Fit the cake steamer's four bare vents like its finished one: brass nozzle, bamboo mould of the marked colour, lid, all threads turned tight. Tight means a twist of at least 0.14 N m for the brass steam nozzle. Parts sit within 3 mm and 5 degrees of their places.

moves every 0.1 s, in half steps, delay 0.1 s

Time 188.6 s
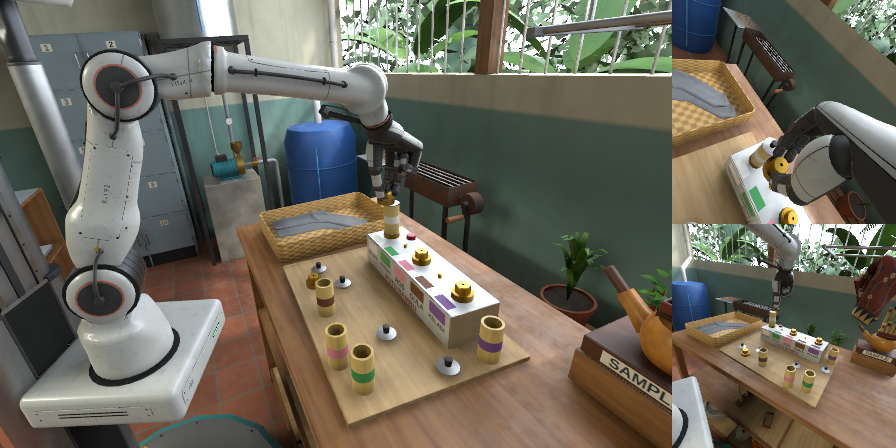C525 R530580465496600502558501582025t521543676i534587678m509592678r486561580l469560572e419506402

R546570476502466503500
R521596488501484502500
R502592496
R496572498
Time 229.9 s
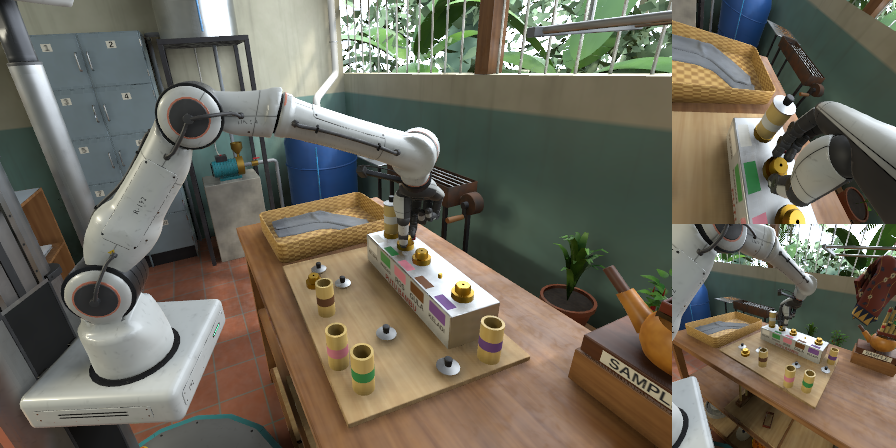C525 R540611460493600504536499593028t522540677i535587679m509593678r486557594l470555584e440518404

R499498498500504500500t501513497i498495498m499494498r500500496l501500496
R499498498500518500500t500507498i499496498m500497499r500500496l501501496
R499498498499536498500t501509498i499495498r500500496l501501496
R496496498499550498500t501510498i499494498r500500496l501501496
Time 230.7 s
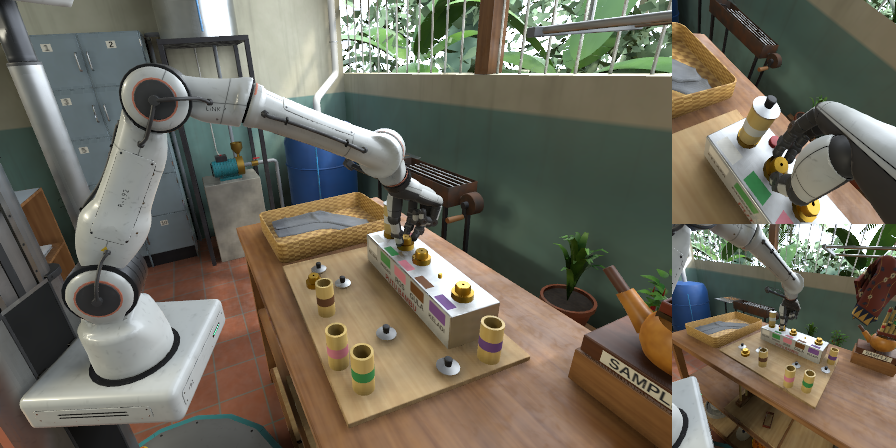C525 R539611460495600506578500562023t521544676i534587678m509589677r486557585l470558576e428511404

R497496499498540497500t502514496r499501497l500501497
R499496498499538498500m500496499r500502497
R499496498499538498500
R499496498497538499500
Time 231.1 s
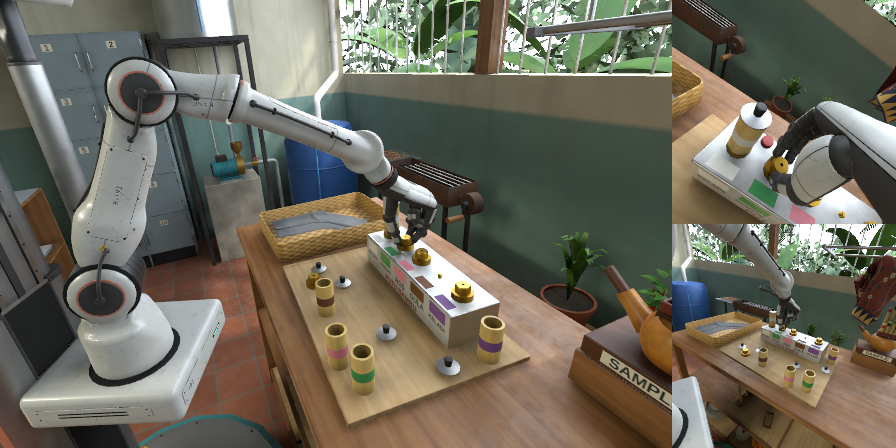C525 R539611460497600508594500535023t521544676i534587678m508589677r486559580l469559573e422508405

R497496499498538501500m500497499r499502499l500501499
R499498498498540501500
R499498498497540499500
R497496499497546499500
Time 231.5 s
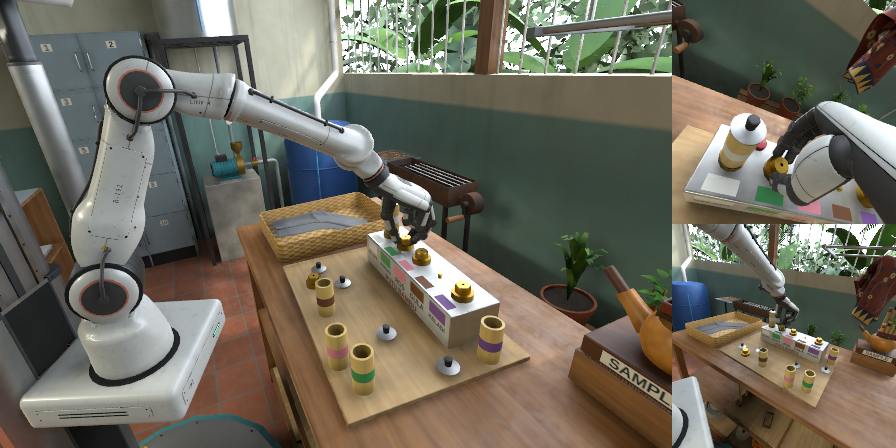C525 R539611461499600508600500507023t520544676i534587678m509589677r485561579l469560572e420508408

R499496498500556500500
R499496498500564500500
R499496498498574501500
R499496498498580501500
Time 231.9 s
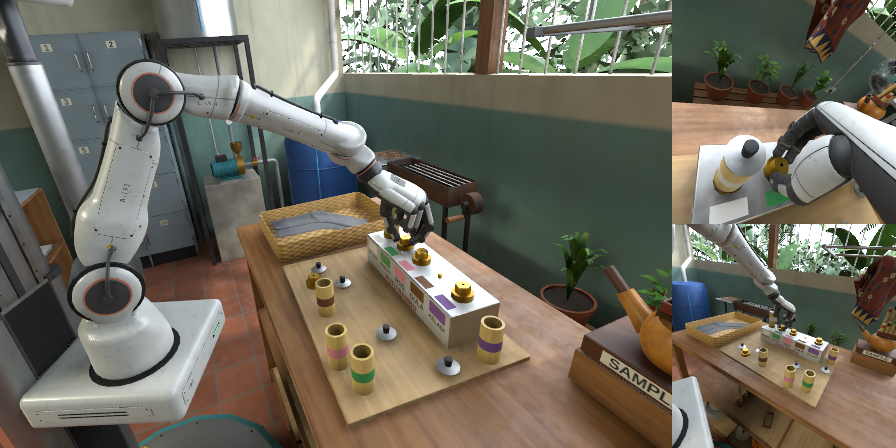C525 R539611461503600508593500464023t520544676i534587678m509589677r485561579l469560572e421509412

R497496499498570501500
R497496499497552502500
R498496497497528502500
R498496497
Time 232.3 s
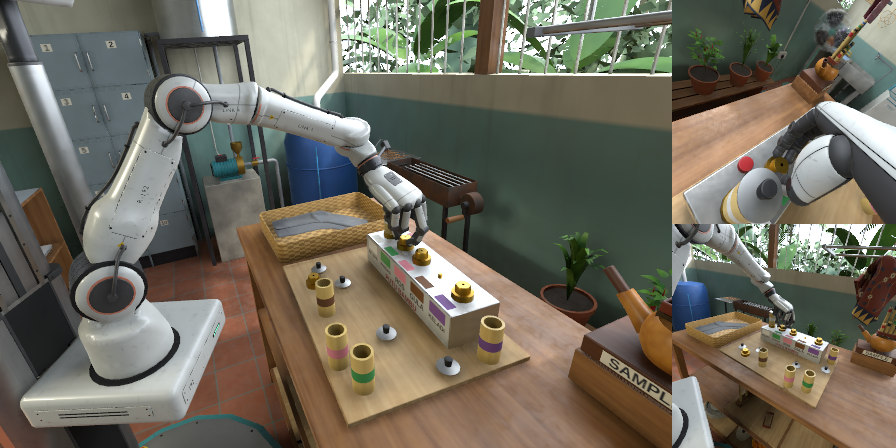C525 R539611461506600505567499426023t520544676i534587678m508589677r485561579l469560572e428516422

Rt504514497
hold
Rt503510497i499494498m500497499
Rt501504499i500498500m500499500
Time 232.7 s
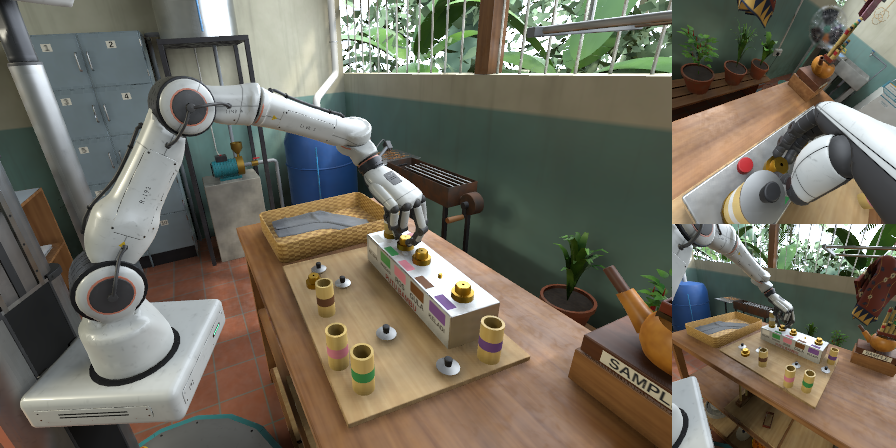C525 R539611461505600504567499426023t521544676i534587678m509589677r485561579l469560572e429516422

Rt499500500i500501500m500501500
R498496497500502500500t499499500m500502500
R498498497500500500500t499499500i500502500m500502500
R497498499500482500500t500498500i500503500m500503500
R498498497500462500500t500495499i500507500m500506500r500499502l500499502
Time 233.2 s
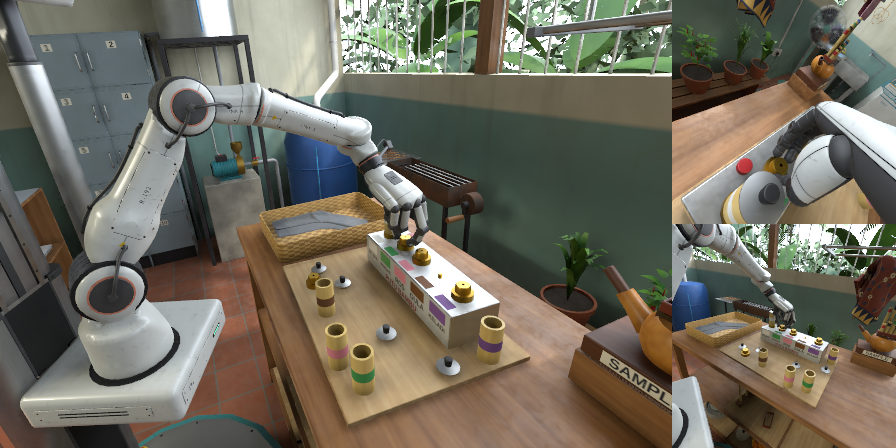C525 R539611461505600504568499427027t520541677i534589678m509591677r485561579l469560572e429516422

R498498497502438499500t501495500i500507500r501496505l501496504
R498498497502422499500m500503501r500497508l500498506
R498496497502424499500m500501501r500499505l501498508
R498498497502434499500r500500504l501499506
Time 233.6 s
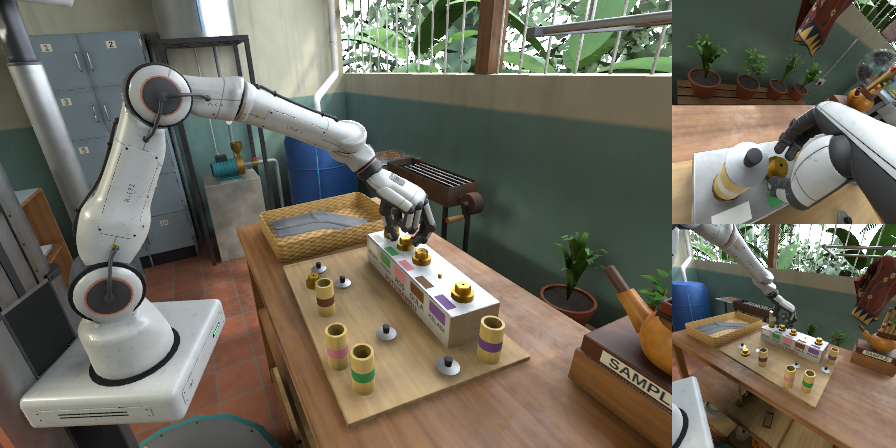C525 R539611460502600506594500467039t521536677i534597678m509596678r486557586l469557577e422510414

R498498497502440499500r500500503l501499505
R498496497502450499500r500500503l501499503
R499496498502458499500r500500503
R499498498503462501500r500500503l501500502
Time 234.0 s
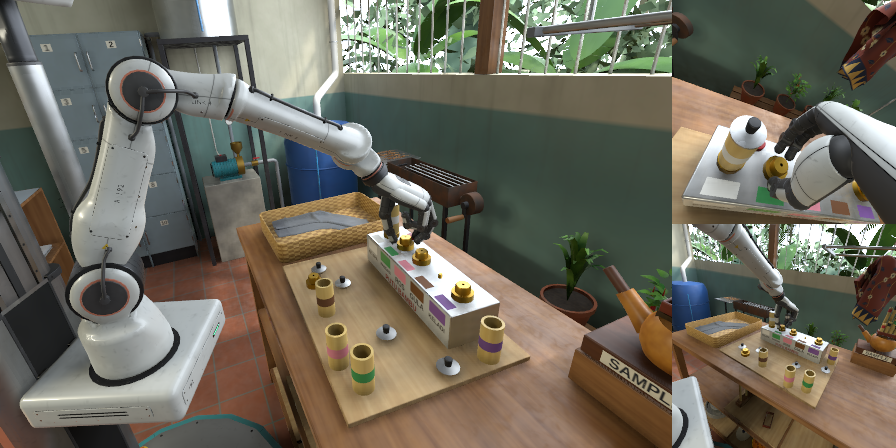C525 R539611460499600506600500509039t521536677i534597678m509596678r486557590l469555583e420508408

R500498496503462501500r500500503
R500498496502462499500
R499498498502462499500
R499498498503464501500r500500501
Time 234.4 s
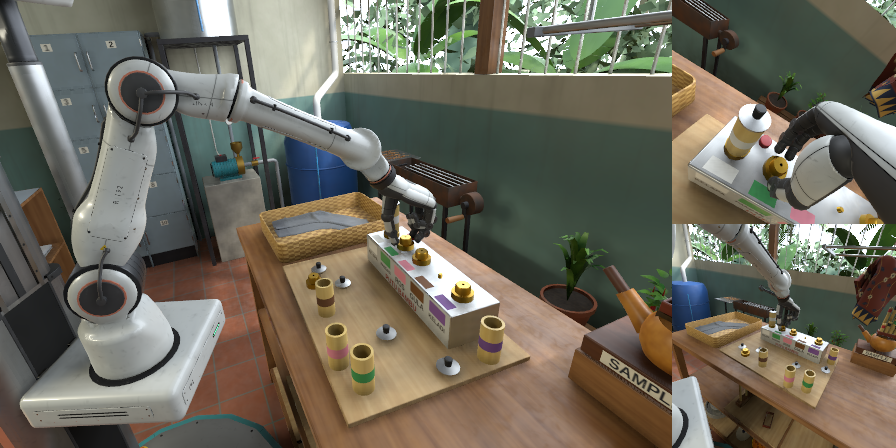C525 R539611460498600505593500537039t521536677i534597678m509596678r486557593l470556585e422508406

R499498498503460501500
R499498498503456501500
R499496498503452501500
R499498498503444501500
